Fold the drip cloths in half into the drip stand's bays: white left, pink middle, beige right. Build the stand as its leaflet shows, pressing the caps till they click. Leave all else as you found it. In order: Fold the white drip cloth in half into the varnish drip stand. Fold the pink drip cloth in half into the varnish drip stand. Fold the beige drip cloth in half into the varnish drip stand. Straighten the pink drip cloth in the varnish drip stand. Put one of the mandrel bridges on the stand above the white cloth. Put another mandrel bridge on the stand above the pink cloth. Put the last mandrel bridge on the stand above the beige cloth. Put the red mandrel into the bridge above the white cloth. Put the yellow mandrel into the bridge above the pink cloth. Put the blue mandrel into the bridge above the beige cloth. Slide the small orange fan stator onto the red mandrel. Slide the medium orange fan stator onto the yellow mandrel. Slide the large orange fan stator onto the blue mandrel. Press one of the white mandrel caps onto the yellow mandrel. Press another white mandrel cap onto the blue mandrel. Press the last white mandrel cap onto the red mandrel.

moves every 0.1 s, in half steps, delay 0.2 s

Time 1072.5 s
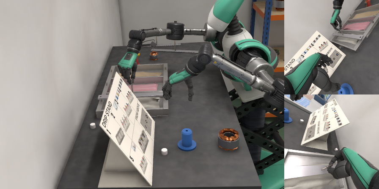C527 R473673621500600500448500415000t515539624i516556624m507545563r490543556l478542551e532641710 L524660553500600500591500458071t515496625i521410626m504410626r487410622l473408608e616654534

hold
hold
hold
hold
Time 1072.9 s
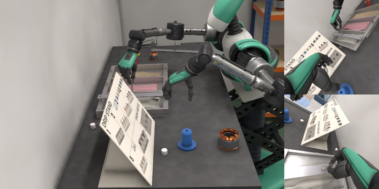C527 R473673621500600500448500415000t515539624i516556624m507545563r490543556l478542551e532641710 L524660553500600500591500458071t515496625i521410626m504410626r487410622l473408608e616654534

hold
R500498502500502500500
hold
hold
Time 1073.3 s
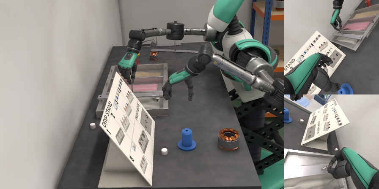C527 R473673621500600500447500415000t515539624i516556624m507545563r490543556l478542551e532641710 L524660553500600500591500458071t515496625i521410626m504410626r487410622l473408608e616654534

R502496501
R502496501500502500500
R501498504
hold
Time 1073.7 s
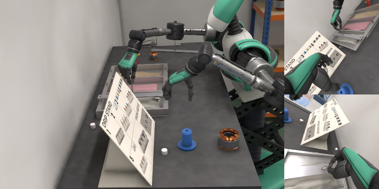C527 R473673621500600500447500415000t515539624i516556624m507545563r490543556l478542551e532641710 L524660553500600500591500458071t515496625i521410626m504410626r487410622l473408608e616654534

hold
R502498500500502500500
R502498501
hold
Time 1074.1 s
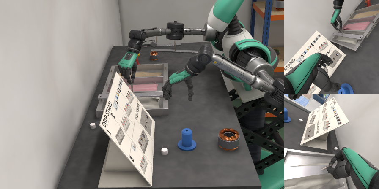C527 R473673622500600500446500416000t515539624i516556624m507545563r490543556l478542551e532641711 L524660553500600500591500458071t515496625i521410626m504410626r487410622l473408608e616654534

R500496502
hold
hold
hold
